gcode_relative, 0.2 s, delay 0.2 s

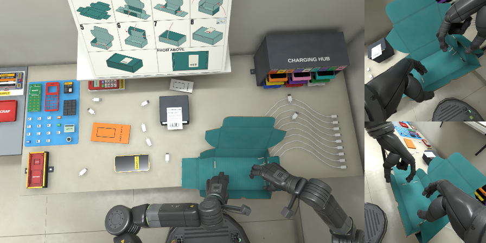R 411 -158 945, -15 19 -97, 78 62 0, 44, tips 15 17 125, 23 76 125, 7 77 125, -10 40 66, -21 39 59. L 385 -35 914, -21 -27 -94, -98 12 18, 57, tips 15 -10 124, 21 -82 126, 6 -82 126, -10 -40 65, -22 -39 58. Base. Camera 421 124 1984, 22 -1 -98, -6 -100 0

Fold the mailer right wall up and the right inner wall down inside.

T1 G91 G1 X-15.2 Y4.3 Z-2.5 A-0.6 B3.6 C-11.6 S43.9
T2 G91 G1 X13.6 Y-0.3 Z-2.5 A0.8 B-2.5 C-11.4 S62.1
